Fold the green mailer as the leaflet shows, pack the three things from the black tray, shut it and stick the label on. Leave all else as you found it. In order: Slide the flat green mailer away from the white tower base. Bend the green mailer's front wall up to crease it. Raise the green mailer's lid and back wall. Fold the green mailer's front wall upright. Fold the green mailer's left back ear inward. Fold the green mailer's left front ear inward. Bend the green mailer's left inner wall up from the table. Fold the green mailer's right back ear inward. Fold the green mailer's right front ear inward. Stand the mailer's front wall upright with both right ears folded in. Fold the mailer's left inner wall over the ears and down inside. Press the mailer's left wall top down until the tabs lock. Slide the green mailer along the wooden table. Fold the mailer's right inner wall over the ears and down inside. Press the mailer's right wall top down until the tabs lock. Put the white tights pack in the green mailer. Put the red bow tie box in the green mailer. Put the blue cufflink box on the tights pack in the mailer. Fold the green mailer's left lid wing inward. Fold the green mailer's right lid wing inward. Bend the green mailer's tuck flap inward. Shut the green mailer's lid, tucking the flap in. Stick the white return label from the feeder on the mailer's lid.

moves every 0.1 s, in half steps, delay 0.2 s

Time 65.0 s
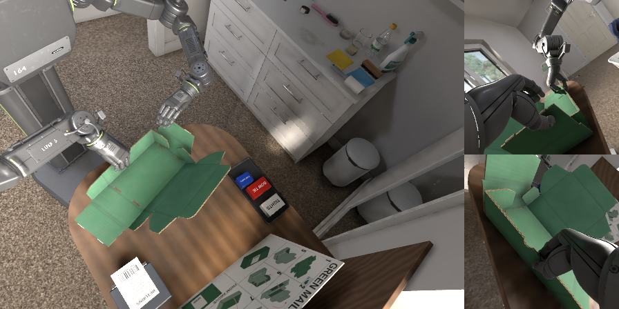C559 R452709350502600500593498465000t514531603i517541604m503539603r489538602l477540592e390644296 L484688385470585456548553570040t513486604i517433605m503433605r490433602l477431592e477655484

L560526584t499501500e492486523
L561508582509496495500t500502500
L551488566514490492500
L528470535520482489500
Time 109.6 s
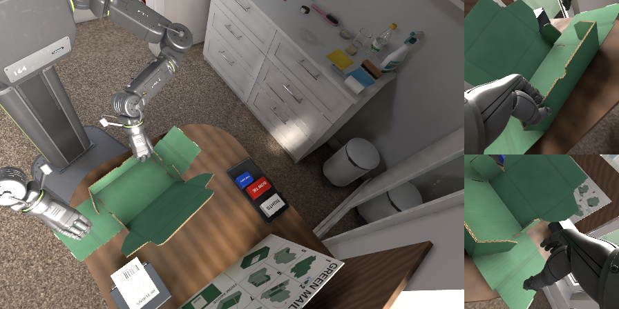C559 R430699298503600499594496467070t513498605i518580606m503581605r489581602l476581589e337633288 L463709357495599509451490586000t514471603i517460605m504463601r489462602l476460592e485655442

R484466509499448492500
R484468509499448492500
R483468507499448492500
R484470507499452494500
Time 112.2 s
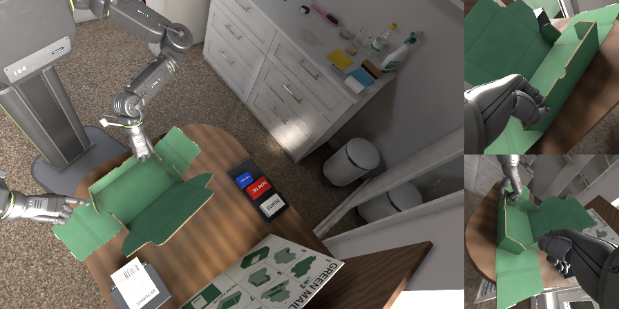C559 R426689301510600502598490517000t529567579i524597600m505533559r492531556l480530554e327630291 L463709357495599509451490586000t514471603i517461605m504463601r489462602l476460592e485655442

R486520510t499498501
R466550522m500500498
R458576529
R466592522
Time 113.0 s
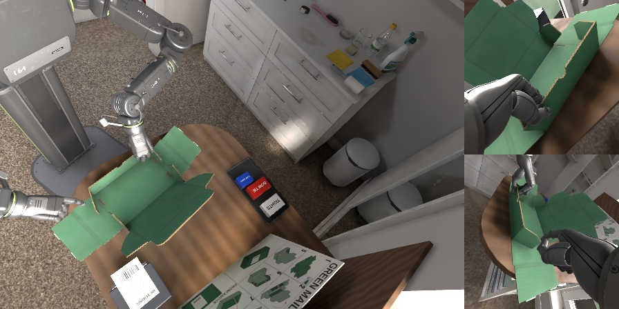C559 R420705305510600502598490517000t527565580i524592602m505534554r492532549l482532546e328633291 L463709357495599509451490586000t514471603i517460605m504463601r489462602l476460592e485655442

R557516524498498500500
R559504537
R551502544500494500500
R541500546500486498500
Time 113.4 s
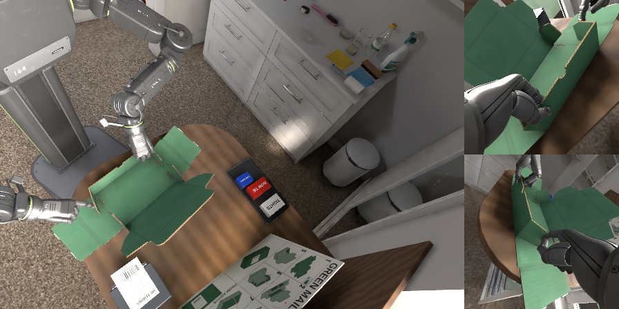C559 R427711307510600502598490518000t527565580i524592602m505534554r492532549l482532546e337636288 L463709357495599509451490586000t514471603i517461605m504463601r489462602l476460592e485655442

R530500540500476498500
R523500530500464500500
R518500524500456500500e550474493
R515498517500452500500e548474494
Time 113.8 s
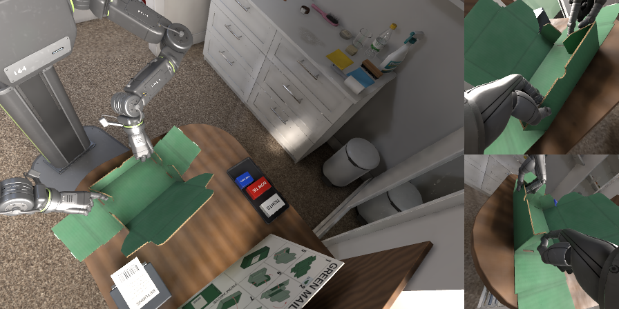C559 R434711314510599503596490526000t527565580i524592602m505534554r492532549l482532546e345636287 L463709357495599509451490586000t514471603i517460605m504463601r489462602l476460592e485655442

R514498515500452500500e539488497
R512498512500452500500e531506499
R510500514500450498500e528518501
R510498514500450498500e530518501
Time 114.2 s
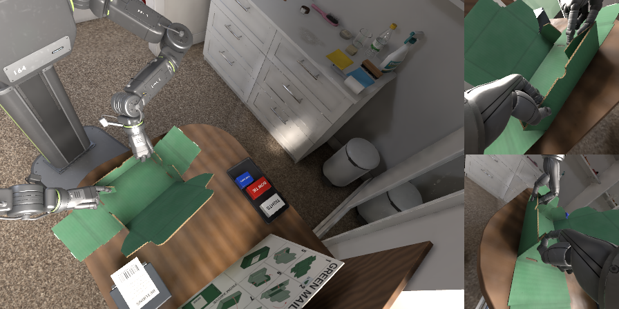C559 R436711317508600505586491550000t527565580i524592602m505534554r492532549l482532546e352634286 L463709357495599509451490586000t514471603i517460605m504463601r489462602l476460592e485655442

R507498516500448498500i500501499e530524503
R506498513500450500500e530522503
R504500511502460500500e528516503
R503500507502474500500
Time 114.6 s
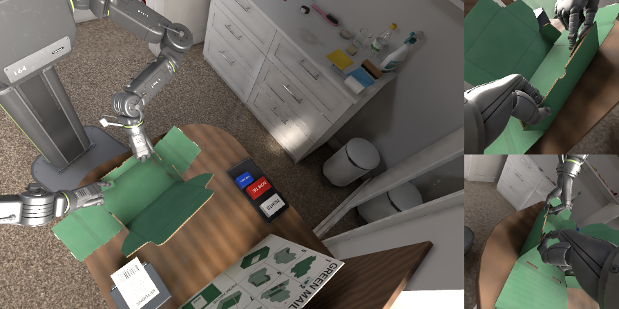C559 R438711319507600507569490571000t527565580i524592602m505534554r492532549l482532546e356637286 L463709357495599509451490586000t514471603i517460605m504463601r489462602l476460592e485655442

Ri501500500
Ri502500500
R496500499500508500500
R495500495498526500500
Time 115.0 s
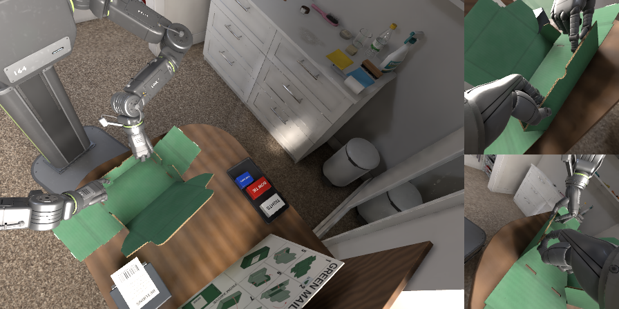C559 R438711320506599509559489580000t527565580i522590602m505534554r492532549l482532546e359638286 L463709357495599509451490587000t514472603i517461604m504464601r489462602l476460592e485655442

R494500491498540500500i503502500
R492500488500550500500i503502500
R490500486500552500500i502502500
R490500486500552500500
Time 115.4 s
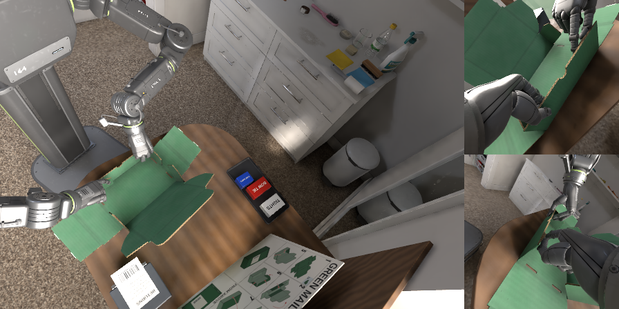C559 R438711319507600507569490572000t527565580i524592602m505534554r492532549l482532546e355636286 L463709357495599509451490586000t514472603i517461604m504464601r489462602l476460592e485655442

R488500486500552500500e474480499
R488500486500552498500
R484498485500552498500i500500499
R483498481500552498500
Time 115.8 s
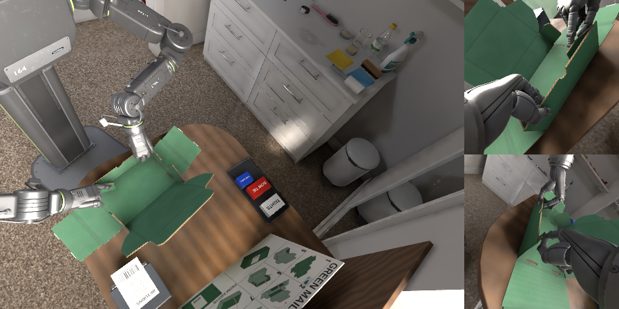C559 R436711317508600504587491549000t527565580i526594602m505534554r492532549l482532546e351633286 L463709357495599509451490586000t514472603i517461604m504464601r489462602l476460592e485655442

R479498472500546498500
R472498461500534498500i499500500
R469484456i499499501
R467460460500510500500
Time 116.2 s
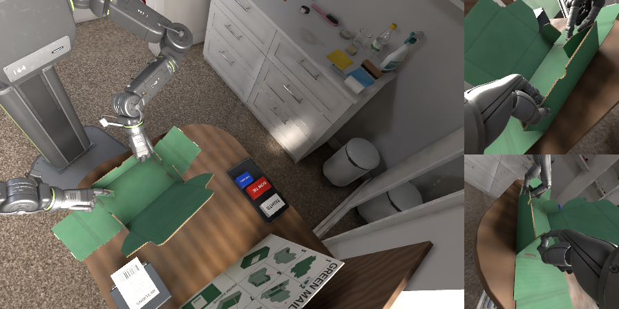C559 R433711313510599502597490524000t527565580i525593601m505534554r492532549l482532546e343635287 L463709357495599509451490586000t514472603i517461604m504464601r489462602l476460592e485655442

R479434472500512502500
R496418487501522504500
R512422500503534509500
R525438508502542511500
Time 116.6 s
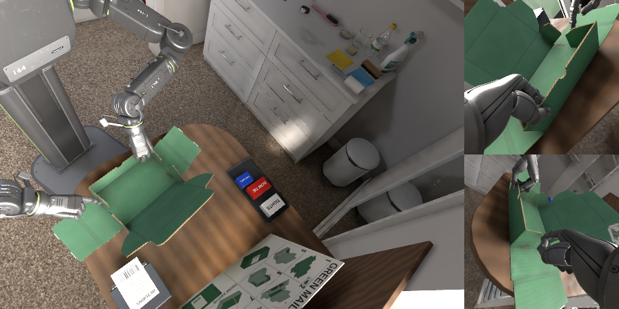C559 R429705307510599501598490516000t527565580i525592602m505534554r492532549l482532546e335632288 L463709357495599509451490586000t514472603i517461604m504464601r489462602l476460592e485655442

R532458514502548513500
R536470514500550512500
R538478517500552510500e569494488
R538482517500552510500
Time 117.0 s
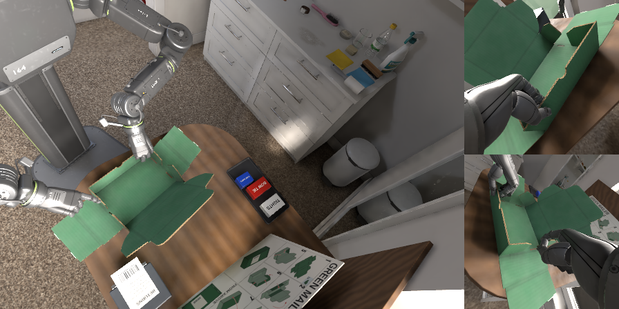C559 R432695309504600501600496493000t527565580i524592602m505534554r492532549l482532546e340631287 L463709357495599509451490586000t514472603i517461604m504464601r489462602l476460592e485655442

R538484517502552511500
R536484516502552511500
R530486515501542508500e575486499
R519490509501526506500
